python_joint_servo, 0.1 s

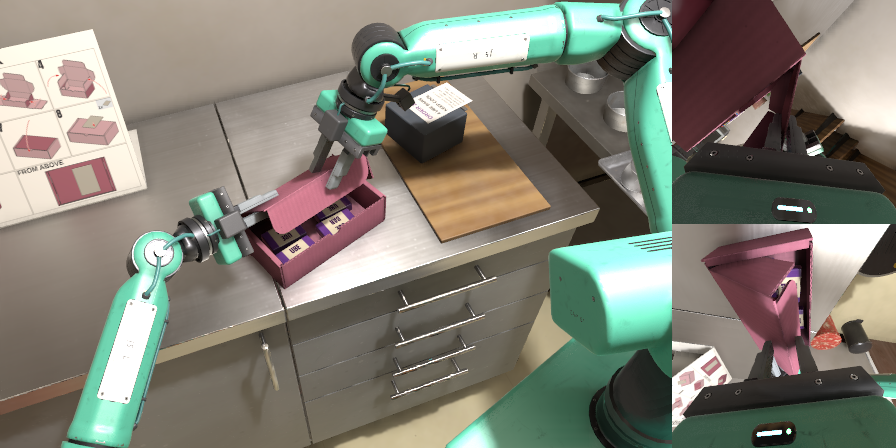R joints 124 29 -106 94 -52 64 -36, 590 -16 151, 9 45 -89, -99 -5 -12, 32. L joints 70 46 -60 99 -44 45 -104, 623 70 115, 8 -98 -15, 67 -6 74, 8. Torso joints 447. Base. Camera 48 333 786, 54 -36 -76, -60 -80 -4
right.servo_j([2.158, 0.500, -1.851, 1.643, -0.911, 1.112, -0.620])
right.gripper.move(0.032)
left.servo_j([1.222, 0.797, -1.050, 1.721, -0.760, 0.789, -1.814])
left.gripper.move(0.008)
torso.move(0.447)
base.move(0.000, 0.000, 0.000)

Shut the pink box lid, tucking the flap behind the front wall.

right.servo_j([2.169, 0.504, -1.866, 1.679, -0.949, 1.075, -0.597])
left.servo_j([1.214, 0.798, -1.045, 1.729, -0.766, 0.782, -1.831])
left.gripper.move(0.000)
